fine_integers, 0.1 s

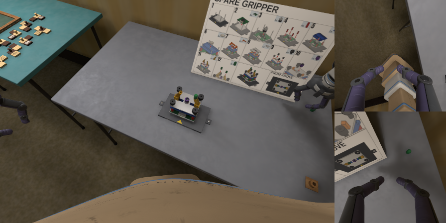R 392 -583 82, 11 -17 -98, -81 -58 1, 27, tips 0 -22 146, 0 22 147. L 307 397 219, 0 0 -100, 68 -73 0, 29, tips 0 23 146, 0 -22 146. Base. Head -5 60. Camera 86 -6 619, 50 -4 -87, -8 -100 0
39182,-58316,8160,26983,-13836,2694,2690,0,-2173,14580,0,2177,14663,30741,39711,21874,-29251,-11442,-53,2866,0,2303,14624,0,-2223,14646,0,0,0,-849,10455

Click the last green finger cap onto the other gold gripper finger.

39078,-63708,6889,26879,-13640,3185,2657,0,-2159,14576,0,2096,14652,30750,39712,21868,-29244,-11439,-64,2909,0,2310,14623,0,-2202,14643,1,-1,0,-852,10455
